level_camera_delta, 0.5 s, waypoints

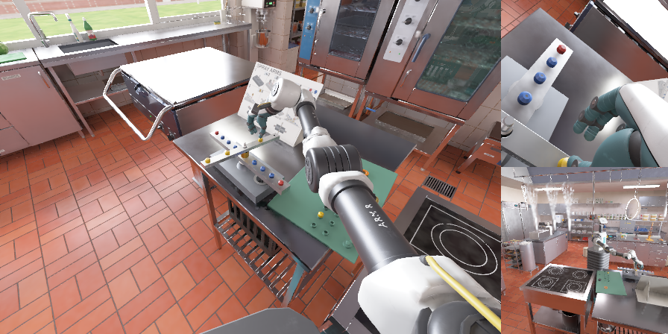R 26 465 683, 0 100 1, -64 -1 77, 24, tips 15 28 124, 24 67 126, 6 67 125, -10 40 66, -21 39 59. Base. Head -17 44. Camera 623, 0 69 72, 100 0 0

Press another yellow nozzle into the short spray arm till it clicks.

R502485498499500500501t501499501i501500500m500500500r500500500l500501499 B500500500 E500500
